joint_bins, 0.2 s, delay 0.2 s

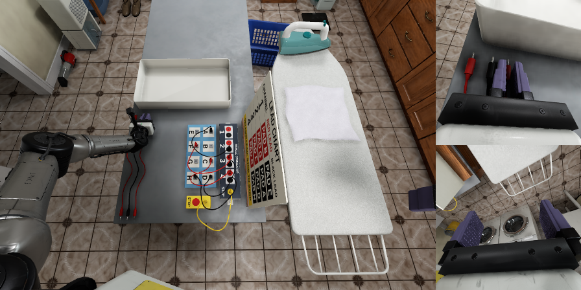R joints -13 116 11 131 108 -71 43, 355 -375 477, 0 0 -100, 0 -100 0, 94. L joints 44 45 -104 61 -36 -43 -35, 550 479 22, 85 28 -45, 32 -95 0, 11. Torso joints 627. Head 17 69. Camera 213 17 850, 34 11 -93, 30 -96 0

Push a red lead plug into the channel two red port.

127 128 128 128 128 129 128 255 132 135 128 140 136 128 119 0 128 128 128
